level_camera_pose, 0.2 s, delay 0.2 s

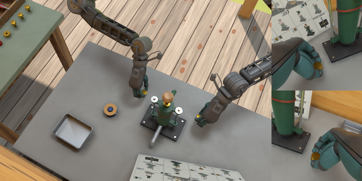R 9 1115 541, 25 95 -15, -51 0 -86, 20, tips 15 30 124, 24 63 125, 7 66 125, -10 43 55. L 250 1113 417, -26 96 12, 44 1 90, 20, tips 15 -30 124, 24 -63 125, 7 -66 125, -10 -43 56. Base. Camera 1174, -2 90 44, 100 3 0
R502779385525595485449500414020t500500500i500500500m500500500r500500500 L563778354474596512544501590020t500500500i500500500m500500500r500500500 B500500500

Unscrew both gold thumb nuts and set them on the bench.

R502786385526595484449499414005t502516495i499492497m500491497 L563786354474596511544501590005t502483494i499509497m500507497
